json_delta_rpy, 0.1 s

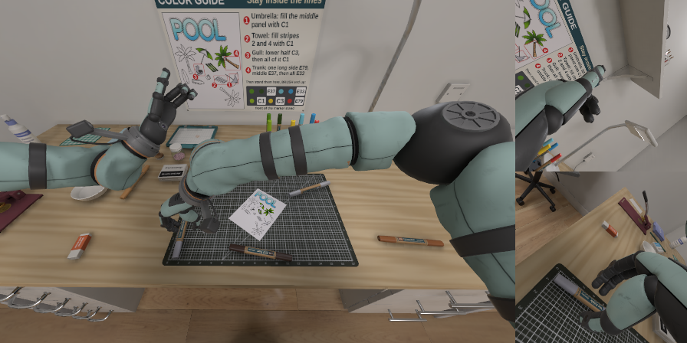R 469 165 72, -1 0 -100, 5 100 0, 31, tips 13 18 104, 20 61 105, 6 61 105. L 594 124 315, -10 -88 46, -99 3 -15, 0, tips 54 -81 67, 19 -57 83, 4 -59 87. Base. Head 0 23. Camera 275 2 431, 72 0 -69, 0 -100 0

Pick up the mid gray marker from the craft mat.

{"right": {"position": {"x": -6.6, "y": 8.3, "z": -1.5}, "rotation": {"roll": 0.0, "pitch": -0.2, "yaw": 1.9}}}
